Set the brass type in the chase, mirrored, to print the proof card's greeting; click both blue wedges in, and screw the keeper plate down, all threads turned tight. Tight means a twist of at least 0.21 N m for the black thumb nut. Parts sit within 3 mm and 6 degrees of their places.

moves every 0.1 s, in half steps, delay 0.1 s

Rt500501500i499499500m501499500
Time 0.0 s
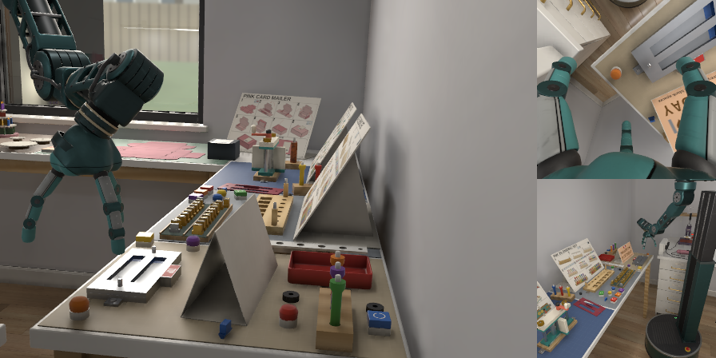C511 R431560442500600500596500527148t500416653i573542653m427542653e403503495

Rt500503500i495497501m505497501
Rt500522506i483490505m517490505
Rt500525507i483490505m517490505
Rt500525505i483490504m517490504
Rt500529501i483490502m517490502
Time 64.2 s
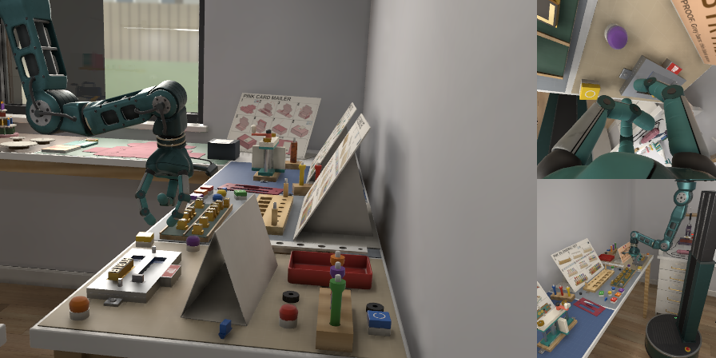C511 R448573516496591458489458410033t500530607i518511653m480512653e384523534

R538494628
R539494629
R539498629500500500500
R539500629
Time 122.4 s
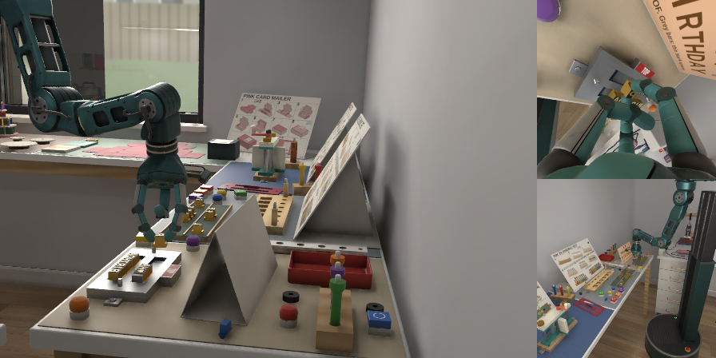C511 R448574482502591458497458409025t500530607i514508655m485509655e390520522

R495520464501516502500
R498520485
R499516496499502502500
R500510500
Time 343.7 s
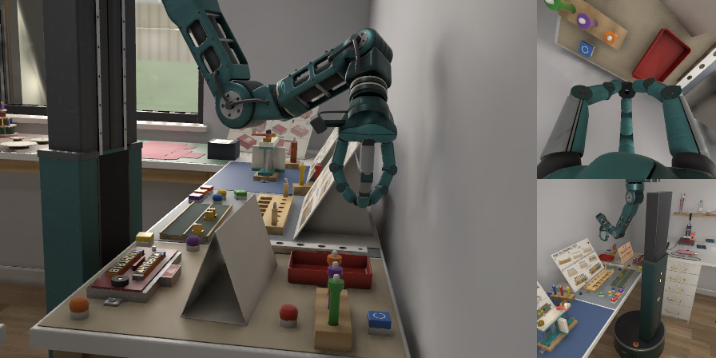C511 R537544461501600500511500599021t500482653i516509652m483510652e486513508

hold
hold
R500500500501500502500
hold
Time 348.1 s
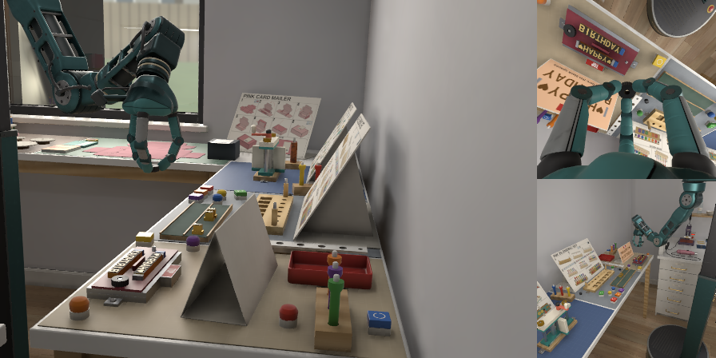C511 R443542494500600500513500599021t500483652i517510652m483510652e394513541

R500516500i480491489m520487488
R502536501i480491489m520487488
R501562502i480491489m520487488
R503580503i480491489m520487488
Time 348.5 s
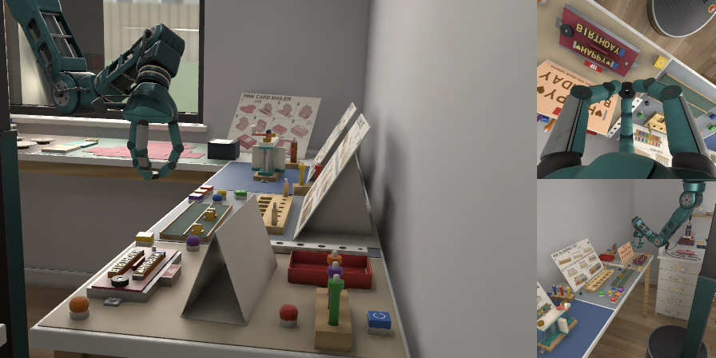C511 R444549494500600501513500599021t500483652i517510652m483510652e392514542

R501590502498498499500i480491489m520487488
R501588502i480491489m521487488
R501576502i480491489m521487488
R501564502i480491489m520487488
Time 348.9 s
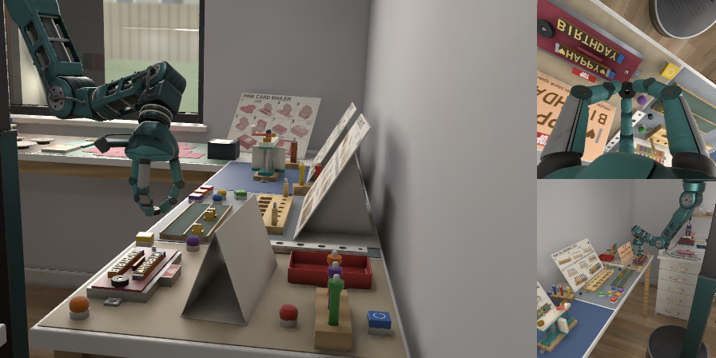C511 R444567495499600500513500599021t500483652i517510652m483510652e389516544

R502542501i480491489m520487488
R502524501i480491489m521487488
Ri480491489m521487488
Rt499517491i480491489m521487488
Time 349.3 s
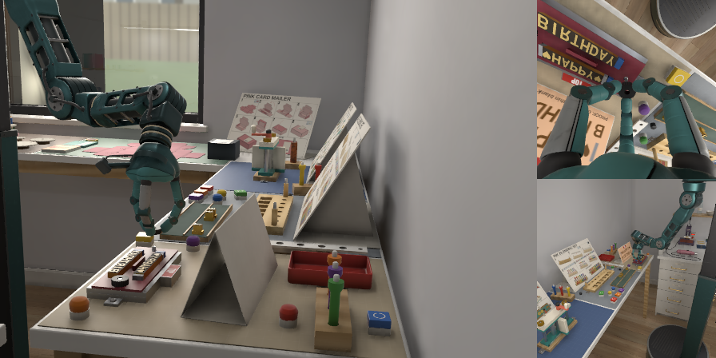C511 R444573495500600500513500599021t500483652i517510652m483510652e389517545

Rt499517491i480491489m520487488
R498500499i480491489m521487488
Rt499517492i480491490m521487488
Rt499517492i480491490m521487488
Ri480491489m521487488
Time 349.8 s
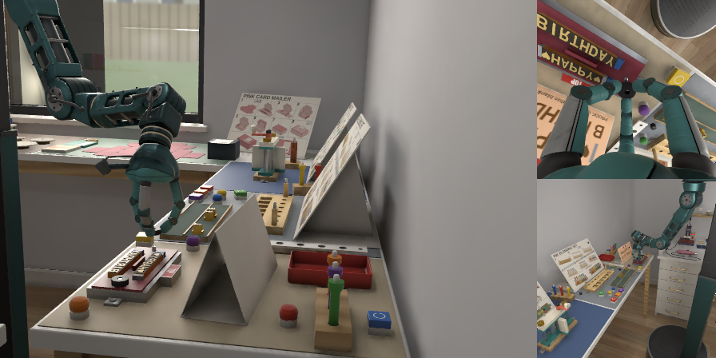C511 R444573495500600500513500599021t500483652i517510652m483510652e389517545

Rt499517491i479491489m520487488
R500502500t499517491i479491489m520487488
R501512498t499517491i479491489m520487488
R501522496t499517492i479491489m521487488
R501526496499500498500t499517492i479491489m521487488
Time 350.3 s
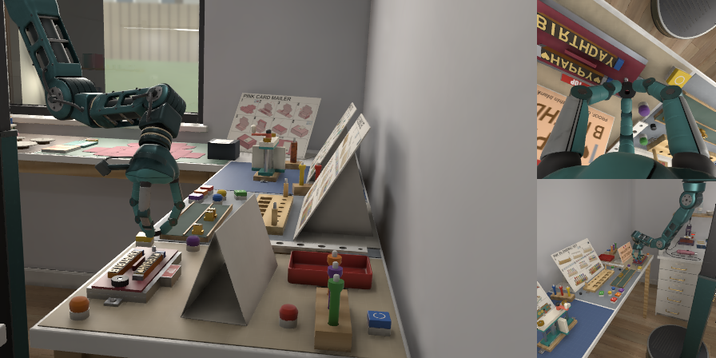C511 R444575495500600500512500599021t500483652i517510652m483510652e389517544

R501524498t499517492i479491489m521487488
R500520500t499517491i479491489m521487488
R500512500t499517491i479491489m520487488
R500508500t499517491i479492489m520487488
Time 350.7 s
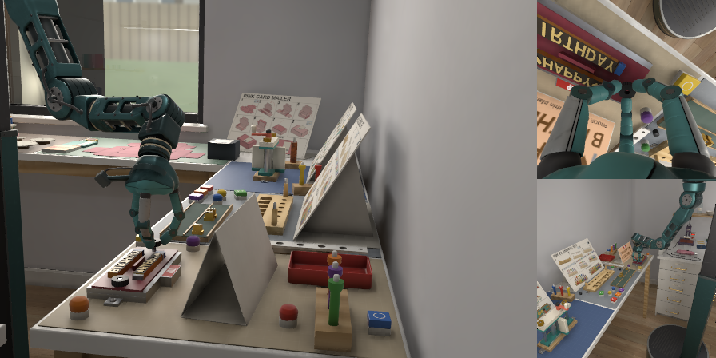C511 R444579494501600499513501599021t500483652i517510652m483510652e389517545

R500508500t499517492i479492489m521487488
Rt499517492i479492489m521487488
Rt499516492i479492489m520487488
Rt499517492i479492489m521487488
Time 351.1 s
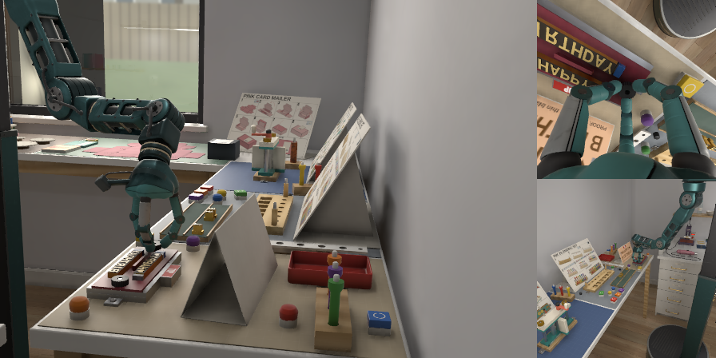C511 R444580494501600499512501599021t500483652i517510652m483510652e389517545

Rt499517492i479492489m521487488
Rt499513494i483493492m517490491
Rt500505498i493497497m507496497
Rt500499500i501500500m499500500
Rt500499500
Rt500498500i501501500m499501500
Rt500498500i502501500m499501500
Rt500494500i504502500m496502500
Ri504502500
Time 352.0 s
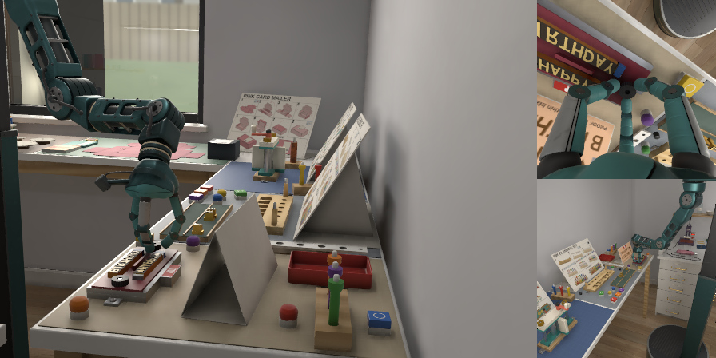C511 R444580494501600499512501599029t500478653i520512653m480512653e389517545

Ri502501500m498501500
hold
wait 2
R499486502502500501500t500506500i495497500m505497500
R499476502501492502500
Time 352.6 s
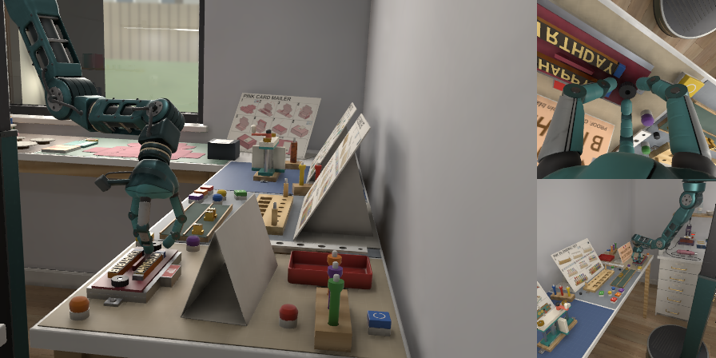C511 R444580494501600499512501599034t500475653i522513653m478513653e389517545

R501480502501456502500t500506500i495497500m505497500
R499494502502416501500t500505500i495497500m505497500
R498500499500394500500t500507497i492495496m508495496
R499498498499396498500t500502500i498499500m502499500
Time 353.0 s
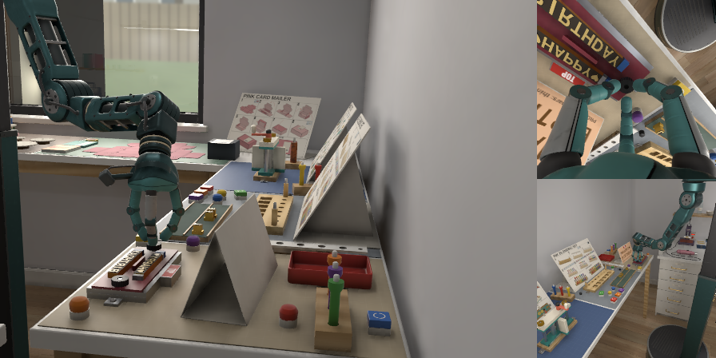C511 R444577495499600501473499596019t500482653i516509653m484509653e383520546

R499498498499434498500m501500500
R501498498499474498500i502501502
R501500498500496500500
R500502500
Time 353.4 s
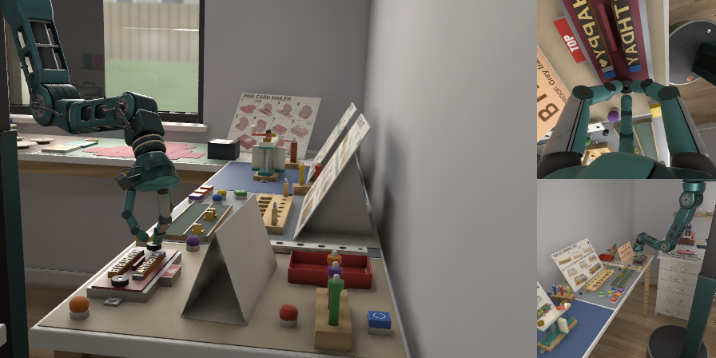C511 R444577494500600500438500579016t500484653i514508653m486508652e379521546

R500510500
R499516502500506500500
R499512502500542500500
R498510499502584501500
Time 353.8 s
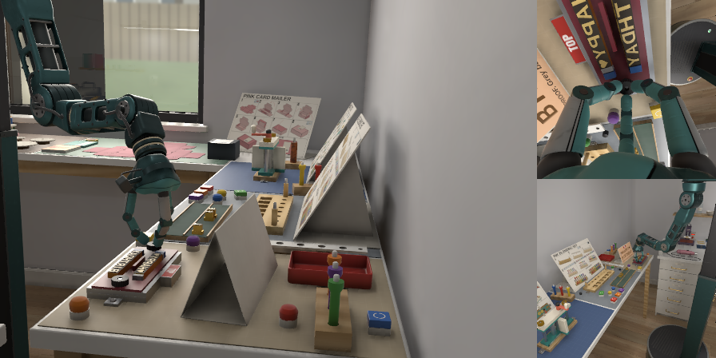C511 R444578495500600500441500581015t500483653i514508653m487508651e380520546

R501510498502610501500m498501502
R502508499499616502500
R501508498499618504500
R501508498499618502500m496502503
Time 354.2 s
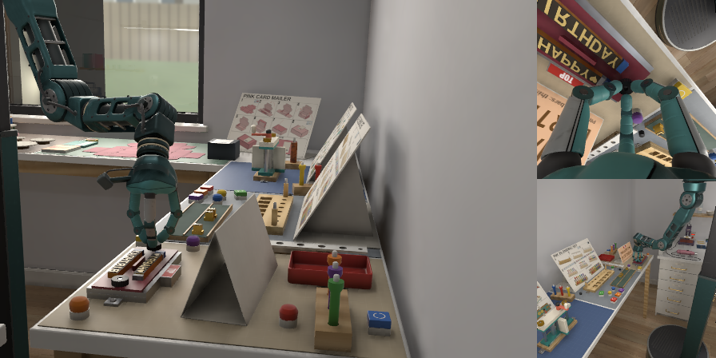C511 R444578495501600501512499599014t500484653i514508653m488507651e391515544

R499510498499618502500t500500499
R499508498501618502500m495503503
R499508498501614502500m494503504
R499510498501608502500
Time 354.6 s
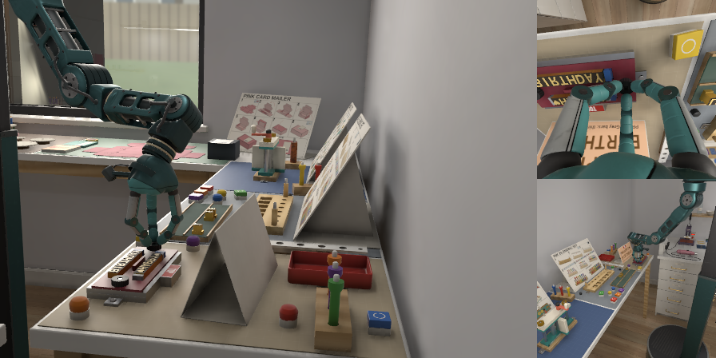C511 R445578495502600500581498558014t500483652i514508653m489507651e404504535

R496508499500608500500t500501500i499500499m493504504
R494508500500612494500m492505504
R496508501498616491500m491505505
R496508501502618492500m491505505
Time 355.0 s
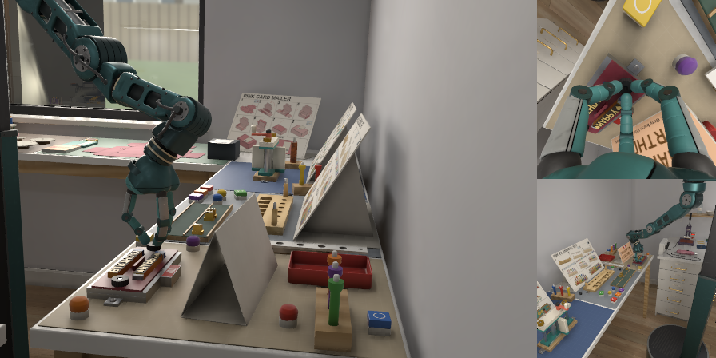C511 R445578494504600497599495485013t500484652i514508652m489506651e409494526

R498508499506618493500t500501501m490506505
R498510499507618496500i500500501
R498510499510618501500m489506505
R501510498511618505500
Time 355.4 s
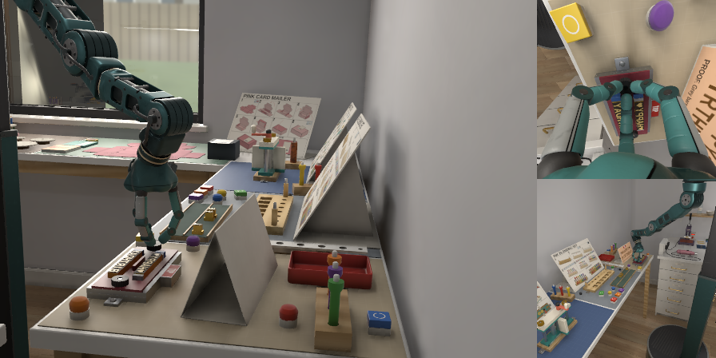C511 R444578494504600495556494417013t500485652i514508652m488507652e405494520

R501512498511614505500m489506505
R496512501508608502500t500499500
R493512502504606499500
R495512505502612499500m490506504
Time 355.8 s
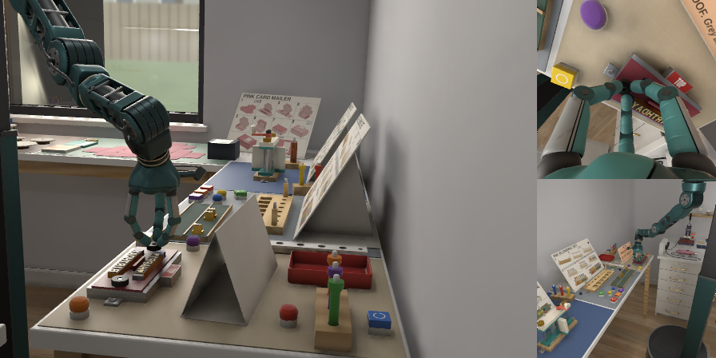C511 R445578494500600499481499402015t500484653i514508653m486508652e395503522

R495512505502616499500
R496512505501618498500
R496512505500618500500
R496512507501618498500
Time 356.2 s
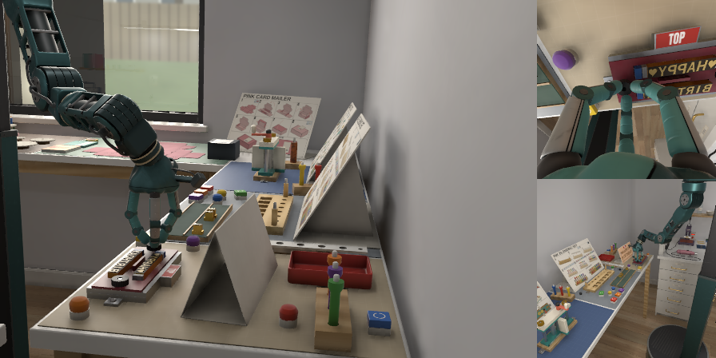C511 R445578493499600499416499446016t500484653i514508653m485509653e384515533

R498512508501616498500
R498512508501614498500
R500510506501600498500m492505504
R503502505501560498500
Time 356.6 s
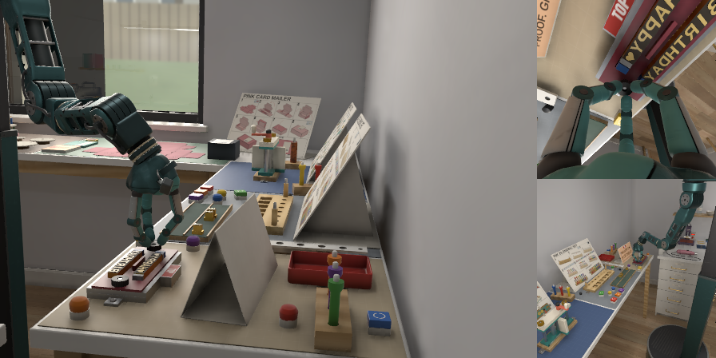C511 R444578494500600500403500523016t500484653i514508653m485509652e378520543

R503496505
R502492501m502499500
R500496500498500501500m507496497
Rm508496497
